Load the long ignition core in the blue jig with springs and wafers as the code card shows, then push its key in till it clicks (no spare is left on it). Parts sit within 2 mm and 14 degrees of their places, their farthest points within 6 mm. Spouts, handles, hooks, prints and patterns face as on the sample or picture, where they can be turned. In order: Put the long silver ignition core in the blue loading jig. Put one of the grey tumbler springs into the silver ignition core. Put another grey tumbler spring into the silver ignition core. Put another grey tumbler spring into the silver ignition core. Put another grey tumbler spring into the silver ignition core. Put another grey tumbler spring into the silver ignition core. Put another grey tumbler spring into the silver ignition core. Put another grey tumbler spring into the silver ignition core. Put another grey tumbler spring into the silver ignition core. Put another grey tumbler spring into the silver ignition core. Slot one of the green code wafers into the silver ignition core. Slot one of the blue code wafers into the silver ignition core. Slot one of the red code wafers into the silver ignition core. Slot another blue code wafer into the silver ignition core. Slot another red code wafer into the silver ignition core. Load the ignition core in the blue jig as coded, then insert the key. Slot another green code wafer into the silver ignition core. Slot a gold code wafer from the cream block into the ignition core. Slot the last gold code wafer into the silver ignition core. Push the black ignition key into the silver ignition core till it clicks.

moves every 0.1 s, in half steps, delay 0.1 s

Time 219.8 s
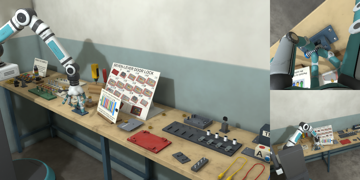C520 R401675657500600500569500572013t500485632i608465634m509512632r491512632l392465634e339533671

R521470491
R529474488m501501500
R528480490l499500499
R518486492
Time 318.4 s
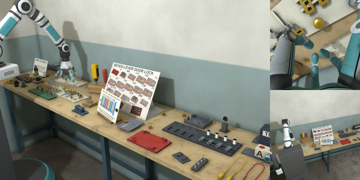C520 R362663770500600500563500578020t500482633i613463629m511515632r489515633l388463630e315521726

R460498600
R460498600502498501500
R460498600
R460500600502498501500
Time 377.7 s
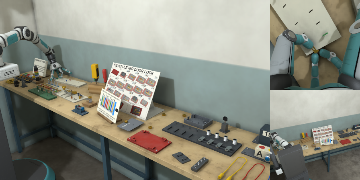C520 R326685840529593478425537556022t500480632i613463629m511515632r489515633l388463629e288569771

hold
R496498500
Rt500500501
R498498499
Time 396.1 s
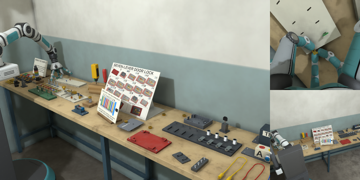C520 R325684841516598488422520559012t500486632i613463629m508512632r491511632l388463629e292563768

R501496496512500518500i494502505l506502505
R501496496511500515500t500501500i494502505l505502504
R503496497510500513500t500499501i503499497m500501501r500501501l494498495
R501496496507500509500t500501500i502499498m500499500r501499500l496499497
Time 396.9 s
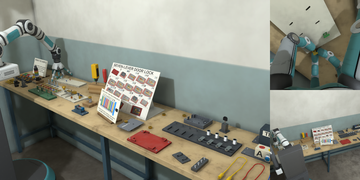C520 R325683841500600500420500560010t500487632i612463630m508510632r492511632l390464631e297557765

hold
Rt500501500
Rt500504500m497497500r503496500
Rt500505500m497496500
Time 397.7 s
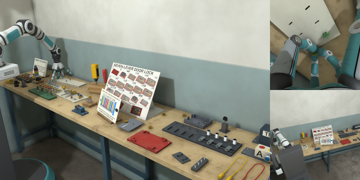C520 R325683841500600500420500560001t500493633i613463629m506508634r494507634l388463630e297557765

Ri498501502l503501503
R503498497i497501502l505502504
Rt500501499i497501502r501499499
R503498497i497501503l503501502
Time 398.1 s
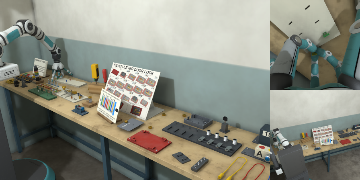C520 R326683841500600500420500560000t500493632i611464631m505506632r494507633l391465632e297557765

R502498494i497501503l501500501
R502498494l501500501
Ri499500500
Rm500500501
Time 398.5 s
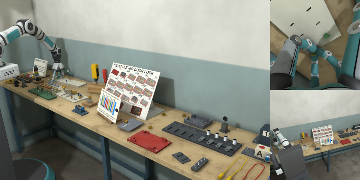C520 R326683840500600500420500560000t500493632i608465634m505506632r494507633l393465634e298557765

Ri499500500r501498499
hold
hold
R501496496
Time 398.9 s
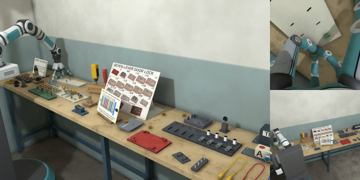C520 R326683840500600500420500560000t500493632i606465635m505506633r494507633l394465635e298557765

hold
R504496495500492500500
R505496493500482500500
R506498491500476500500
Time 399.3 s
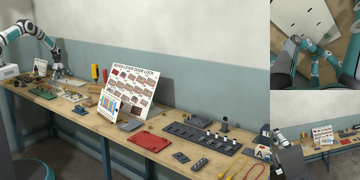C520 R326683840500600500419500558000t500493632i606465635m505506633r494507633l394465635e298557765

R506498490500476500500
R508498490500476500500
R508496490500474500500
R508498490500474500500
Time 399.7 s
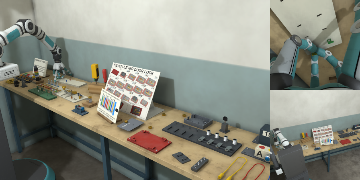C520 R328683838500600500410500543000t500493632i606465635m505506633r494507633l394465635e299556764

R508498490500476500500
R506498491500484500500
R502498494
R500498496500498500500
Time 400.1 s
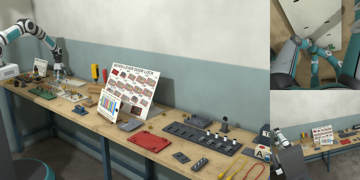C520 R329683837500600500404500527000t500493632i606465635m505506633r494507633l394465635e299556764

hold
R501498498
R501498498502502501500
R501500498502504501500t500501500m501500500r501498498
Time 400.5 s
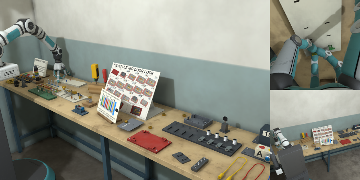C520 R329683837500600500403500526000t500493632i606465635m505506633r494507633l394465635e299556764

R501500496501504498500r500499499
Rt500500499m500501500r500501500
Rt500499499
Rm501501500r499501500
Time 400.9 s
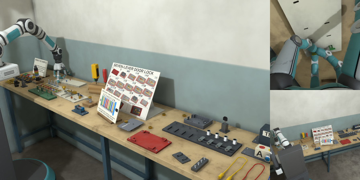C520 R329683837501600500404500528000t500493632i606465635m505506632r494507633l394465635e299555764

Rt500498500m501501500r499502500
hold
Rm502501501r498502501
hold
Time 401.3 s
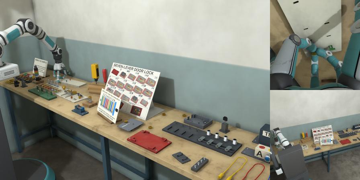C520 R329684837501600500404500528003t500491632i606465635m506507632r494508632l394465635e299556764

hold
hold
Rm499501500r500501501
hold
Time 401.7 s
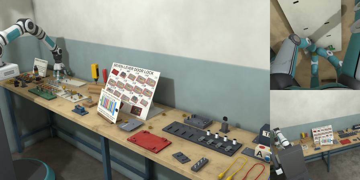C520 R329683837501600500404500528005t500490632i606465635m507507633r492509633l394465635e299555764

hold
R498498499
hold
R498498499r500501501
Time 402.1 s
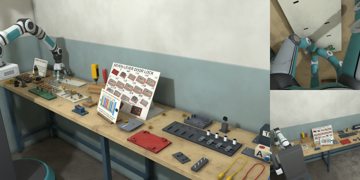C520 R329683837501600500404500528005t500490632i606465635m507508633r492509633l394465635e299556764

R498498499
hold
Rr501501501
R502498494
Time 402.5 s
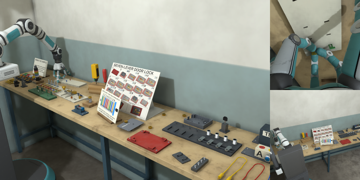C520 R329683837501600500404500528005t500490632i606465635m507508633r492509633l394465635e299556764

R505498493
R505498493
R504498495
hold
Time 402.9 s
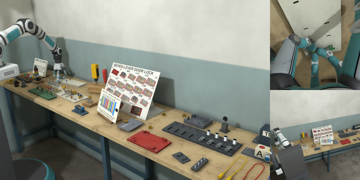C520 R329683837501600500404500528005t500490632i606465635m507508633r493509634l394465635e299555763

hold
hold
R498500499
hold
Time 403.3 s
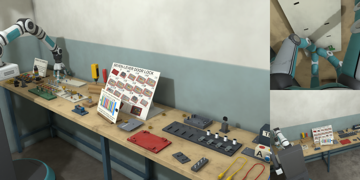C520 R330683837501600500404500528005t500490632i606465635m507508633r493509634l394465635e299555763

Rt500498500m501501500r499502500
R501498498t500497500m501502500r498503500
Rr497504500
Rr498503501
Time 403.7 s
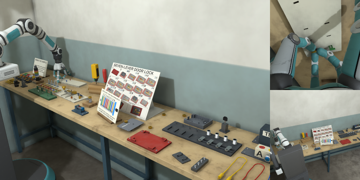C520 R330683837501600500404500528009t500488632i606465635m508509633r492510633l394465635e299555764

hold
hold
Rr499500500
hold
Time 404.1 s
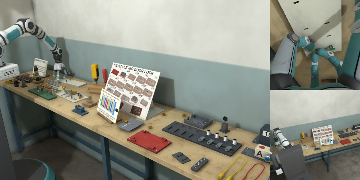C520 R330683837501600500404500528011t500487632i606465635m508510633r491512633l394465635e299555764

hold
R501494498t500496500i503499498m502504500r499503500l497499498
R501492498t500495501i505499496m503505500r498503500l495499496
R499492497i505498496r499503500l495499496
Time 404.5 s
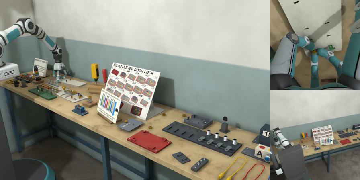C520 R330683837501600500404500528014t500485632i607465634m509512633r490513633l392465633e299555764

R500490496t500498500i504499497l496499497
R500480496t500499500i503499498
R500472496500504500500
R500476496499518502500l498499498
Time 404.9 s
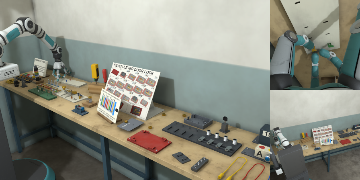C520 R329680837501600500404500529020t500482633i613463629m511515633r489515633l389464631e299553763

R500486496499530502500
R499492497502536501500l498499498
R499492497502536501500i501500499l501500501
R500492496500536500500l500500499
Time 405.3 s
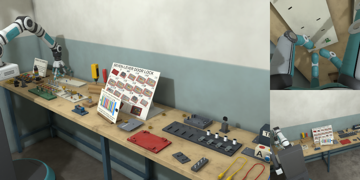C520 R329678836500600500413500549021t500482633i612464630m511515633r489515633l387463629e299551762

R498494495500536500500
R498494495500536500500i502499498
R498494495500538500500l498499498
R498494495500538500500l498499498
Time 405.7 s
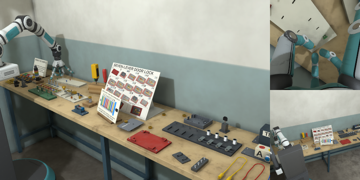C520 R329676836500600500430500571021t500482633i612464630m511515633r489515633l391465633e298550762

R498494495500536500500
R498494495500536500500l496499496
R498494495500536500500
R498496495500536500500
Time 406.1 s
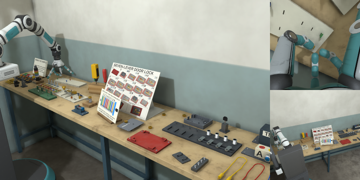C520 R328676835500600500452500588021t500482633i613463629m511515633r489515633l391464632e298549761

R498496495500536500500
R498496495500536500500
R499496493502536501500
R499496493502536501500
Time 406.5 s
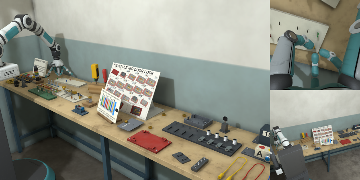C520 R327675835500600500478500597021t500482633i613463629m511515633r489515633l391465632e298548761

R499496493500536500500
R500498496500536500500
R501502496500536500500
R503502497500538500500
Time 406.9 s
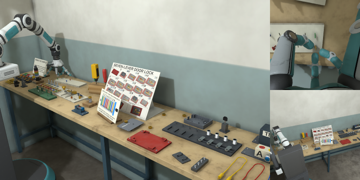C520 R327675834500600500505500600021t500482633i613463629m511515633r489515633l391465632e298547761

R504500500500538500500
R504500500500536500500
R504500500500536500500
R504498501502536501500
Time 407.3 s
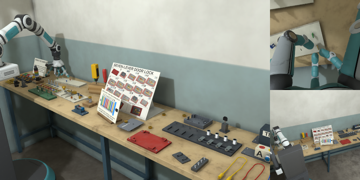C520 R328676834500600500533500594021t500482633i613463629m511515633r489515633l391465632e298548761

R506498502502536501500
R506498502500534500500
R506498502500528500500
R504498501500516500500
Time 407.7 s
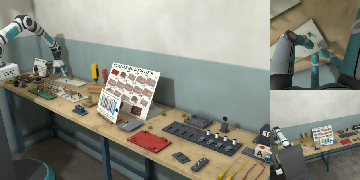C520 R329676835500600500556500583021t500482633i613463629m511515633r489515633l391465632e298549761

hold
hold
hold
R496504499
R493512497
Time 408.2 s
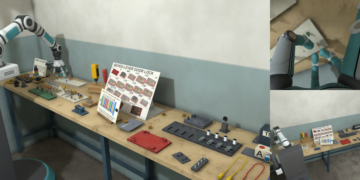C520 R329676835500600500560500580021t500482633i613463629m511515633r489515633l391465632e299550761

R493520497
R493522497
R497518497
R499512497
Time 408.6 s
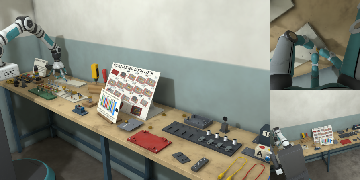C520 R328681836500600500560500580020t500483632i613463629m511515633r489515633l391465632e298552763

hold
Rt500498501
hold
hold
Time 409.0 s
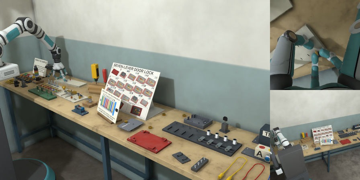C520 R328682835500600500560500580021t500482632i613463629m511515633r489515633l391465632e298553763

hold
Rr501499500
hold
hold
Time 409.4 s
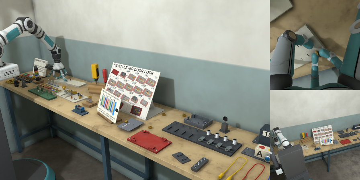C520 R328682835500600500560500580021t500481633i613463629m511515633r489515633l391465632e298553763

Rr501500499
hold
R501498496496500500500
R501498496487500499500t500501501
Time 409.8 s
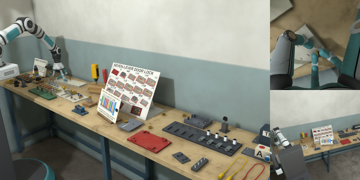C520 R328682835500600500560500580021t500481633i613463629m511515633r490514632l391465632e298553763

R501496496481500499500t500501500
R502494494479500498500r499500500
R502496494483500500500
hold
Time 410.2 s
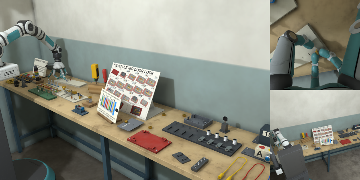C520 R328682835501599488560509580020t500482633i613463629m511515633r490514632l390465632e298559765

hold
hold
Rt500504500m498497500r502498501l497499497
Rt500505500m497496500r503497501
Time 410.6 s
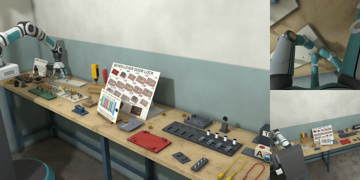C520 R328682834501599484560512579020t500482633i613463629m511515633r489514632l390464632e298561766

Rt500502500m498498500r502499500
Rt500502499i498501502m499498499r501498499l498499498
Rt500501500i499500500m499499500r501498500l497499497
Rt500502499i499500501m499499499r501499499l497499498
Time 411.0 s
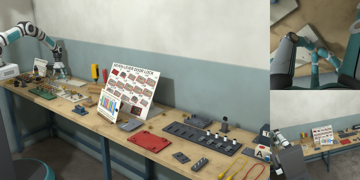C520 R328682834501599484560512579013t500486632i612463630m509512633r491512633l391464632e298561766

Ri497501502r501499499l499500499
Rt500500501i501500499m499500500r501499500l497499497
hold
Rt500499500
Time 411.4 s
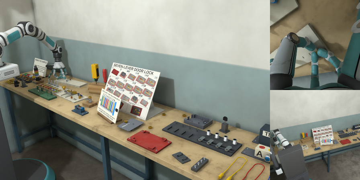C520 R328682834501599484560512579011t500487633i611464631m508511632r492511633l389464630e298561766

hold
Rm500499500
Rr502500499
R501498498
R502498501
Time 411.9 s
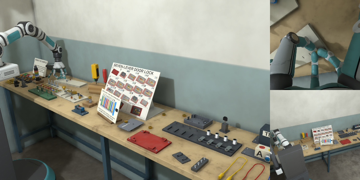C520 R328682834501599484560512579011t500487632i612463629m508510633r492511633l387463629e298561766

R502498501
R504498501
Rm499500500
hold
